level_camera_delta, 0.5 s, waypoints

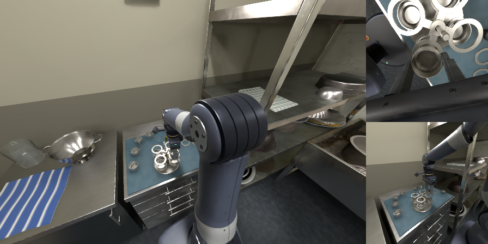R -46 518 423, 0 100 -1, -21 1 98, 53. Base. Camera 671, 0 61 79, 100 0 0

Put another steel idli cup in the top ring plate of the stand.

R501501501500500500491 B500500500
